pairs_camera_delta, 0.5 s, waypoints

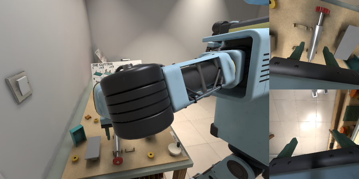R 549 -207 886, 3 90 43, -92 20 -34, 110. L -85 215 583, 3 90 43, -99 9 -13, 58. Base. Camera 1359, -3 -90 -43

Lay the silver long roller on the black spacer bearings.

R: position x=+0 y=+0 z=+0 | L: position x=+1 y=+34 z=+18 rotation rx=+0.1 ry=+0.0 rz=+0.0 | base forward=+0 left=+0 turn_left=+0.0
